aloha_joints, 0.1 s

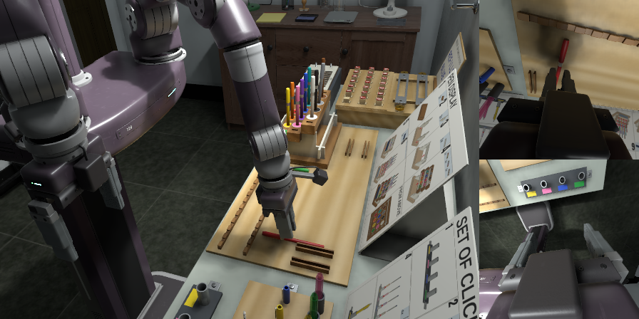R joints 39 -1 20 132 0 29 -39, 250 -343 1094, 0 0 -100, 0 -100 0, 94. L joints -32 53 34 73 -25 12 -124, 445 -31 844, 17 0 -99, 0 100 0, 15. Torso joints 817. Base. Camera 612 -634 1459, -33 76 -56, 93 35 -8
[-0.562, 0.933, 0.587, 1.282, -0.431, 0.217, -2.169, 0.16, 0.678, -0.018, 0.350, 2.304, 0.000, 0.506, -0.678, 1.00, 0.817, 0.000, 0.000, 0.000]

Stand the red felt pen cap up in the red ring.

[-0.560, 0.943, 0.584, 1.279, -0.427, 0.209, -2.178, 0.16, 0.677, -0.016, 0.350, 2.301, -0.001, 0.507, -0.677, 1.00, 0.817, 0.000, 0.000, 0.000]
